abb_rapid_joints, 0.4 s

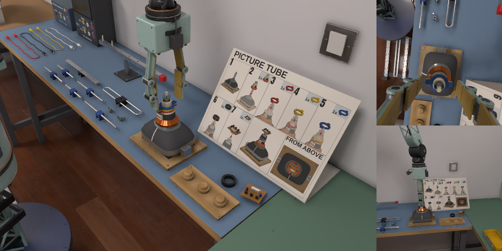R joints -34 33 122 0 25 -125, 560 351 181, 1 0 -100, 36 93 0, 82. Torso joints 156. Base. Camera 1012 -377 710, -37 71 -60, 88 47 1
MoveAbsJ [-33.6,32.9,121.7,-0.2,25.0,-124.9], vmax, fine, tool0;
g_MoveTo 82.0;
Set_torso [156.2];
Set_base [0.0,0.0,0.0];

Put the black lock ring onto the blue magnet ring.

MoveAbsJ [-29.4,35.2,115.6,-0.4,28.9,-113.2], vmax, fine, tool0;
g_MoveTo 56.0;
Set_base [0.0,0.1,0.0];
